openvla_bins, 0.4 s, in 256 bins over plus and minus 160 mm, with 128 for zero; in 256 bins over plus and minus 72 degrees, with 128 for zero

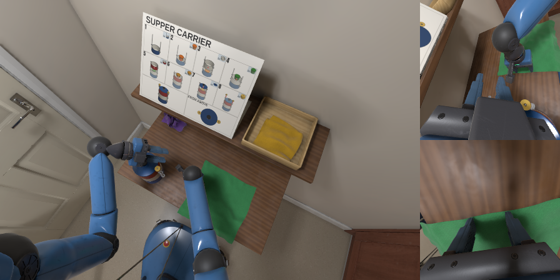R -72 227 1013, -1 40 92, 47 -80 36, 58. L -183 61 802, 83 16 53, -37 87 31, 28. Base. Camera 1037, 2 -40 -92

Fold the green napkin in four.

128 129 130 128 128 128 158 128 128 128 128 128 128 77 128 128 128
